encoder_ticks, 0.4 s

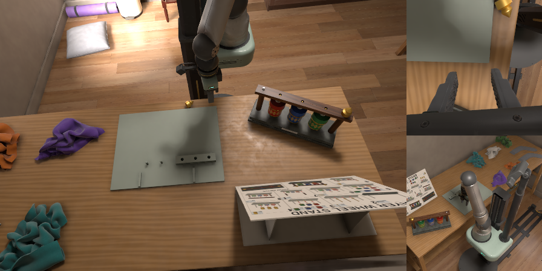R joints 65 18 -50 137 26 34 38, -76 -314 133, 1 0 -100, -12 99 0, 43. Torso joints 512. Base. Camera -89 -856 833, -3 47 -88, 100 -6 -6
2792,2253,1482,3605,2343,2435,2477,43,512,0,0,2048

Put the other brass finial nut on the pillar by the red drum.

2996,2281,1567,3618,2379,2390,2150,43,512,0,0,2048
